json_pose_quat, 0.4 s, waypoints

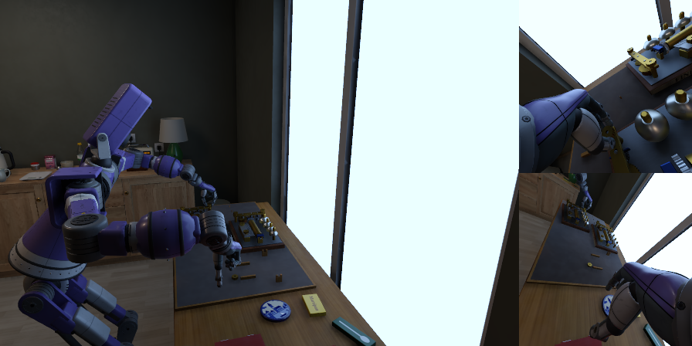R 471 -430 205, 0 0 -100, 54 84 0, 47, tips 15 4 124, 15 89 126, 7 43 74, -10 40 66. L 528 459 95, 3 3 -100, -99 -14 -3, 17, tips 14 -27 124, 24 -59 126, 6 -60 125, -10 -40 65. Base. Camera 341 -1270 748, 26 93 -27, 96 -27 0
{"right": {"position": [0.471, -0.430, 0.205], "rotation": [0.002, 0.282, 0.959, -0.001], "gripper": 0.047, "thumb": [0.015, 0.004, 0.124], "index": [0.015, 0.089, 0.126], "middle": [0.007, 0.043, 0.074], "ring": [-0.010, 0.040, 0.066]}, "left": {"position": [0.528, 0.459, 0.095], "rotation": [0.021, -0.755, 0.655, 0.000], "gripper": 0.017, "thumb": [0.014, -0.027, 0.124], "index": [0.024, -0.059, 0.126], "middle": [0.006, -0.060, 0.125], "ring": [-0.010, -0.040, 0.065]}, "base": [0.000, 0.000, 0.000]}

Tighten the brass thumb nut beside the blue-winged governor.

{"right": {"position": [0.471, -0.431, 0.205], "thumb": [0.015, 0.005, 0.124], "index": [0.015, 0.090, 0.126]}, "left": {"position": [0.528, 0.460, 0.096], "rotation": [0.021, -0.726, 0.687, -0.001], "gripper": 0.001, "thumb": [0.018, -0.056, 0.114], "index": [0.021, -0.043, 0.120], "middle": [0.006, -0.048, 0.120], "ring": [-0.010, -0.040, 0.061]}}
